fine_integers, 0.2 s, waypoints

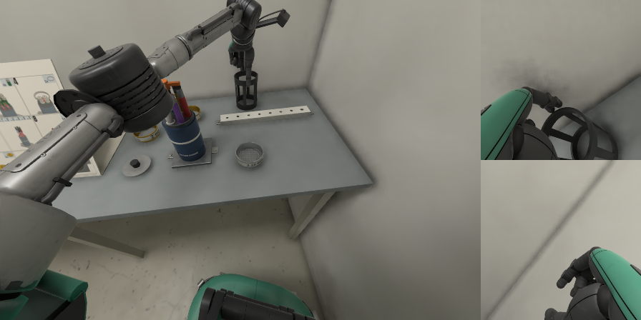R 482 -96 685, 57 0 -82, 82 -1 57, 17, tips 15 24 124, 15 70 126, 6 43 74, -10 40 66, -22 39 60. L 783 145 118, -1 1 -100, -95 -32 1, 96, tips 15 9 124, 24 -104 125, 7 -105 125, -10 -40 66, -22 -39 60. Base. Head 13 38. Camera 187 19 389, 60 18 -78, 22 -97 -5
48172,-9615,68540,18823,18628,5952,1739,1529,2406,12449,1536,6969,12553,625,4321,7421,-983,3995,6596,-2155,3891,5988,78339,14461,11764,25520,-18314,-145,9600,1501,864,12397,2377,-10406,12488,658,-10481,12545,-979,-3987,6589,-2162,-3875,5997,0,0,0,2252,6594

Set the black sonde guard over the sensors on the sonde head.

48020,-9559,68668,18824,18624,5937,1853,1518,2418,12448,1534,6988,12550,617,4333,7444,-988,4090,6584,-2133,3886,5991,78312,14504,11558,25486,-18298,-173,7923,1511,-290,12427,2371,-9531,12540,654,-9661,12544,-981,-3978,6589,-2092,-3947,5901,8,-73,1,2247,6593
